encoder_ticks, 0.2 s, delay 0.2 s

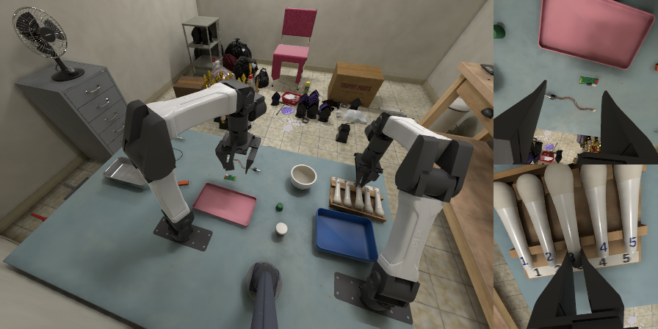R joints 3 43 68 81 89 5, 417 -276 41, -20 1 -98, 4 100 0, 14. L joints 26 4 94 84 90 27, 269 175 154, -2 0 -100, -2 100 1, 75. Camera -87 23 641, 61 19 -77, 30 -95 0
2079,2532,2818,2972,3060,2101,14,2344,2088,3113,3004,3069,2356,75

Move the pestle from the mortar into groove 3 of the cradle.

2078,2534,2838,2951,3058,2100,4,2344,2088,3113,3004,3069,2356,75
